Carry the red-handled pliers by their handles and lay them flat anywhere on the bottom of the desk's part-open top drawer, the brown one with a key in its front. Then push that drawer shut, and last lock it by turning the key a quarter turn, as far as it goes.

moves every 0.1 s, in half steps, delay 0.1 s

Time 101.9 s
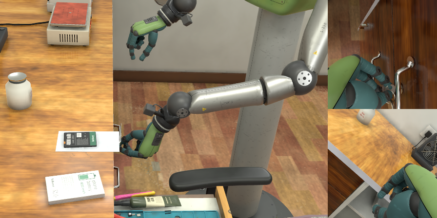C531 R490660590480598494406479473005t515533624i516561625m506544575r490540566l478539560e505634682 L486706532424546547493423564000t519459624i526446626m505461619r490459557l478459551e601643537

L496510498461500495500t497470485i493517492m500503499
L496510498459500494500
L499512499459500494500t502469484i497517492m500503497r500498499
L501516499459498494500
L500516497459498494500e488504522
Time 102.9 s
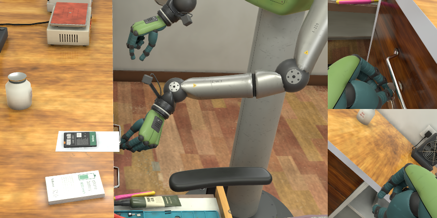C531 R490660590480598494406479473005t515533624i516561625m506544575r490540566l478539560e505634682 L486706533428569506492483598000t521457623i521445626m505463617r490457556l478458551e600647547

L499514487458500498500
L498514486459500500500
L496512484459500500500
L498512483458502498500
L497510481460504498500
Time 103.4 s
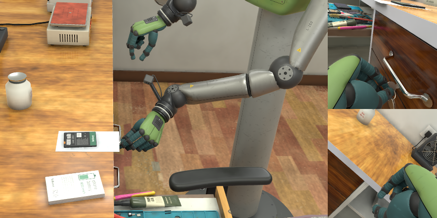C531 R490660590480598494406479473005t515533624i516561625m506544575r490540566l478539560e505634682 L486706533427566483495520598000t525457623i521445625m505463616r490457556l478458551e597647552

L497508481460506498500
L497508481460506498500
L497506481460506498500e462482505
L495506480460508498500e456478500
L495504480462510497500e454476507
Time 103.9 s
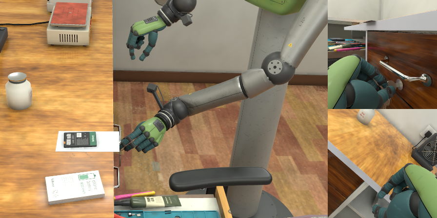C531 R490660590480598494406479473005t515533624i516561625m506544575r490540566l478539560e505634682 L486707533425558468504551586000t528455622i521444626m505463616r490457556l478458551e591646554

L495502480465508497500e458480517
L494500478470506497500t491474487m500500501
L495498480479502498500
L494498481
hold
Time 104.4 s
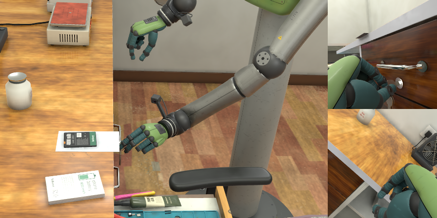C531 R490660590480598494406479473005t515533624i516561625m506544575r490540566l478539560e505634682 L486708532422550462511570571000t531454621i521445625m505463617r490457556l478458551e585643557

hold
L490494480513492502500
L487490480527488503500t491476488
L487490480532486503500t490482491i500514494m500496502r500501502l500501501
L487492482534486504500t488495498i501505498m501487505r500502506l501501503
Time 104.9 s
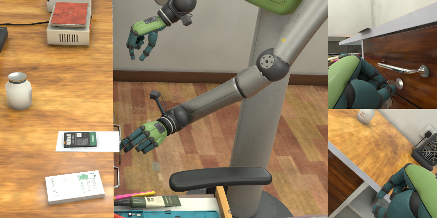C531 R490660590480598494406479473005t515533624i516561625m506544575r490540566l478539560e505634682 L486707532424555466507560580000t531456622i521447625m505463618r490457556l478458551e587643554

L489492488534488504500t485506502i501495501m501481507l501502507
L488494492535488503500t485506502i502495501m501484506r500501507l500501505
L490498495537488502500t484508501i502492501m501489503r500501505
L497502500537490502500t487506500i502496500m500495501r500501503l500500502
L501504501537492502500t487506499i501495500m500496500r500500502
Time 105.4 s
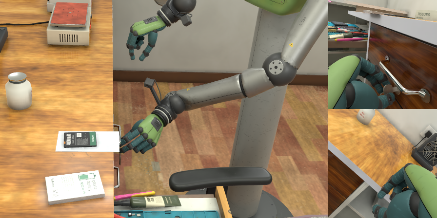C531 R490661590480598494406479473005t515533624i516561625m506544575r490540566l478539560e505634682 L484706532424562478496530595011t519467625i524440626m506442625r490460565l478460557e591644550

L501502501537494502500i500498500m500497500
L501502501537496504500t502502500i499498500m500496500l500500501e518502481
L501502499537496504500t505500501e516500479
L500502500538496503500e516500482
L501504499538498503500
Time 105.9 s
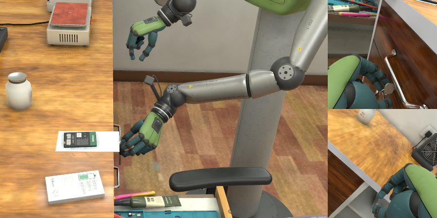C531 R490661589480598494406479473005t515533624i516561625m506544575r490540566l478539560e505634682 L485707533423564496490495599019t513471624i523436626m506437625r490460566l478460559e596645546

L500504497537500504500t501499500l501501501
L502502496534500504500
L500500497521500502500
hold
L500500500
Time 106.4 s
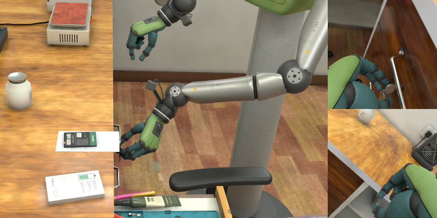C531 R490661590480598494406479473005t515533624i516561625m506544575r490540566l478539560e505634682 L485707533422561512490468594019t515470625i523436626m506436625r490460566l479461560e600645542

L500500500500500500500
hold
hold
L499498499
L499498496497500500500t500496500i500503500m500503500
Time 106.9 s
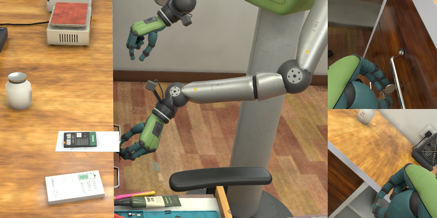C531 R490661589480598494406479473005t515533624i516561625m506544575r490540566l478539560e505634682 L485707532422561512490468594019t515470625i523436626m506436625r490460566l479461560e600645542

Lt500494500i500506500m500505500
Lt500494500m500505500
Lt500494500i500506500m500505500
Lt500499500i500506500m500505500
L500500500i500506500m500501500
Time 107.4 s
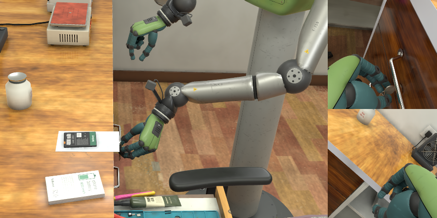C531 R490661589480598494406479473005t515533624i516561625m506544575r490540566l478539560e505634682 L485707532422561512490469594007t515464625i523443626m506442626r490460566l479461560e599645542

Lt501491497i500503498m500503498
Lt502478492i498507496m499509495r500500497l500499498
Lt504468485i497512493m499515492l500500497
Lt504467484i497514493m499515492r500500497l501500497
L500502497497500500500m499513493r500500497l501500497
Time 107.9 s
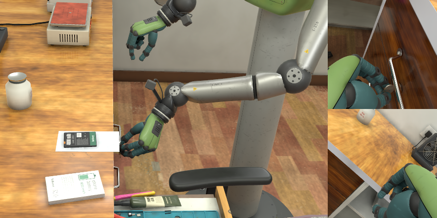C531 R490661590480598494406479473005t515533624i516561625m506544575r490540566l478539560e505634682 L484707532421561512490469594000t516461624i523448624m506446624r490460564l479461557e599645542

L501502499490500498500t501469484i496514493m499510494r500500497
L501502499482500498500r500500497l500500498
L500504500473500497500i496515493m500509495r500500497l500500498
L501506499468500494500i500517492m500507497l500500498e484498512
L503506497465502494500t500471485i501517492r500499497l500499498
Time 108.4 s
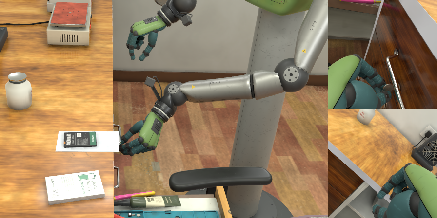C531 R490661590480598494406479473005t515533624i516561625m506544575r490540566l478539560e505634682 L484706533422563503490483598000t517459623i517447624m505449623r491460560l479461554e598645544

L502508496465502497500
L502508496463500498500t498471485l500499499
L499502496463502498500t494470485i496516493m500505498r499499499l500499499
L497500494463504498500t492470484i495513494m500504498
L496502493463504498500t491470485i495517492r499499499l500499499
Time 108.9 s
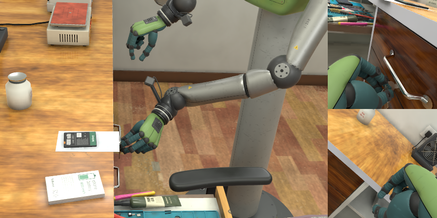C531 R490661590480598494406479473005t515533624i516561625m506544575r490540566l478539560e505634682 L485707533424563485493516599000t522459623i523446625m506451622r490459557l479459552e594645548

L498502491463504498500t491471485i497519491m499503498r500499499
L498502491465504497500
L497500494465506497500t490471484i496514493r500499499e468488513
L497500494465508497500e468484510
L497498494463510496500t488471484e471488516
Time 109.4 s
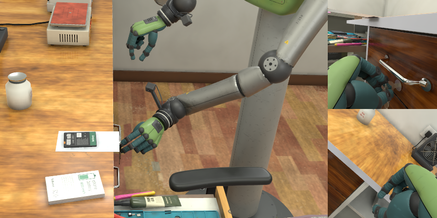C531 R490661590480598494406479473005t515533624i516561625m506544575r490540566l478539560e505634682 L485707533423557470499545589000t522459623i524445625m506451622r490457556l478458551e588644552

L497496494463510496500t487472485i496517492m500503499
L497496494468508497500
L497496494476506498500
L497496494486504499500t486472485m500503499
hold
